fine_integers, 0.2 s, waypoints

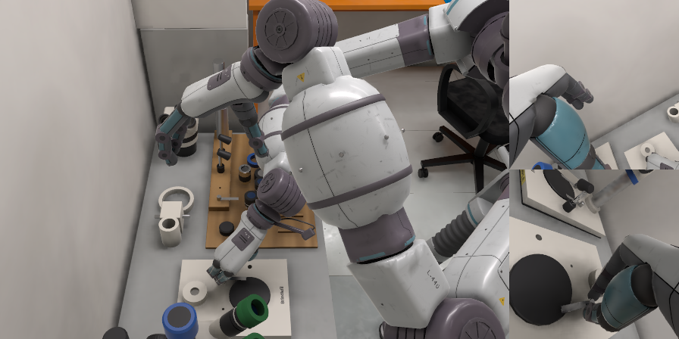R 686 211 906, 32 -16 -93, 65 76 9, 0, tips 22 44 153, 24 72 156, 9 55 82. L 675 267 1347, 0 0 -100, -100 0 0, 119, tips 22 14 152, 30 -130 154, 6 -130 154. Base. Camera 618 868 1893, 0 -71 -70, -100 1 0
68597,21055,90600,9840,25957,-529,0,2178,4403,15350,2417,7167,15566,881,5480,8215,67525,26694,134675,-22193,22220,12,11900,2150,1365,15190,2991,-12960,15360,582,-13011,15448,0,0,0

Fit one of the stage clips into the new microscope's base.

68594,21040,90143,9850,25956,-517,0,2351,5101,15122,2515,6490,15375,881,5479,8196,67526,26700,134700,-22192,22221,6,11900,2150,1365,15190,2991,-12960,15360,582,-13010,15449,-10,-17,1
